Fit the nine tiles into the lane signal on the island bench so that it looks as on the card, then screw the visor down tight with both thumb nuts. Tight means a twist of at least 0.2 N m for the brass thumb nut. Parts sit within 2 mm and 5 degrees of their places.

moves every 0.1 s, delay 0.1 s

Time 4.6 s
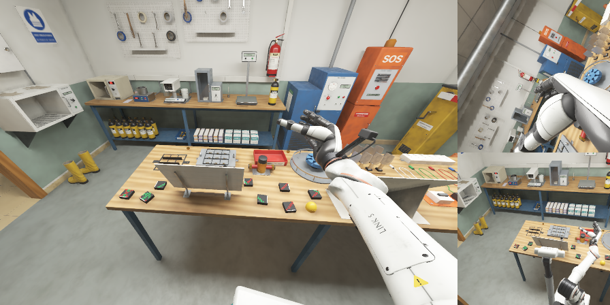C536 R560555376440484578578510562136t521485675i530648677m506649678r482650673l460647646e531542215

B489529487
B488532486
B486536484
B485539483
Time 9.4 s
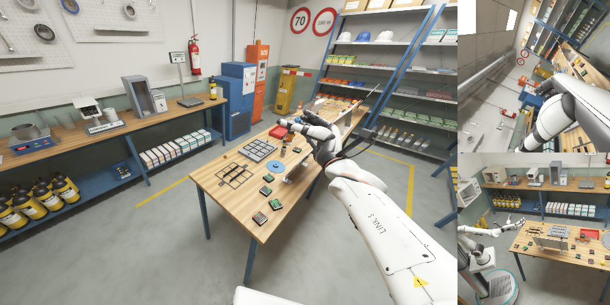C536 R560555376440484578578510562136t521485675i530649677m506649678r482650673l460647646e531542215

B496511495
B497507497
hold
B499502499
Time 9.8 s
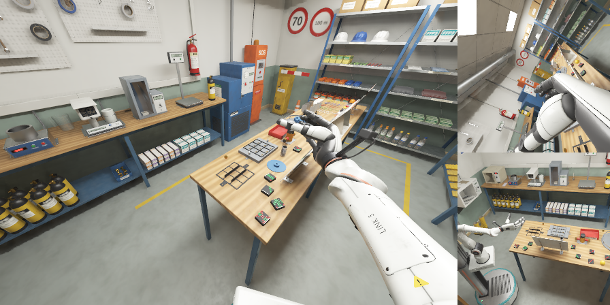C536 R560555376440484578578510562136t521485675i530649677m506649678r482650673l460647646e530542215

B499504497
B499508495
B499512493
B499515490
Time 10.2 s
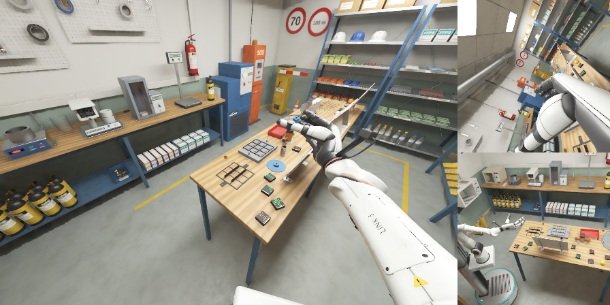C536 R560555376440484578578510562136t521485675i530649677m506649678r482650673l460647646e530542215

B498519488
B498523486
B498527483
B497530481
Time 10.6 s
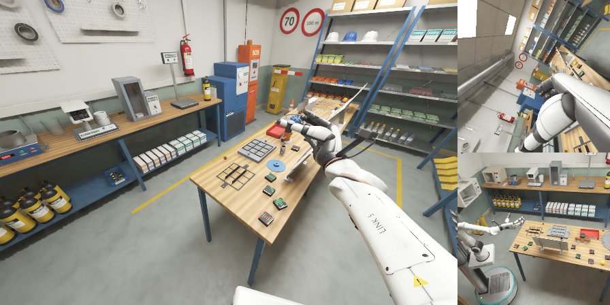C536 R560555376440484578578510562136t521485675i530649677m506649678r482650673l460647646e531542215

B497533479
B497537477
B496540474
B496543472
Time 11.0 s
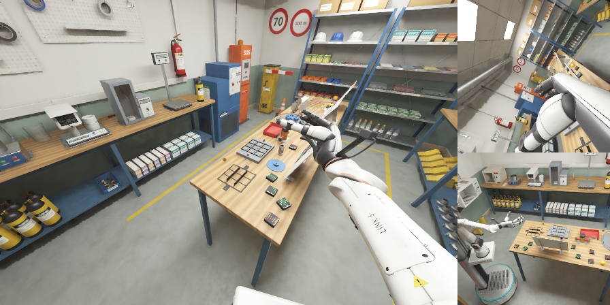C536 R560555376440484578578510562136t521485675i530649677m506649678r482650673l460647646e532542215

B496546471
B496550468
B496552467
B496555465
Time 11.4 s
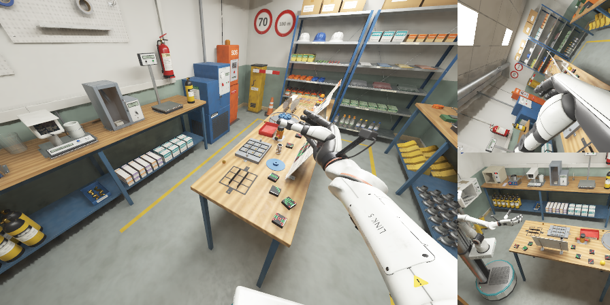C536 R560555376440484578578510562136t521485675i530649677m506649678r482650673l460647646e533542215

B495557464
B495560462
B495562461
B495564459
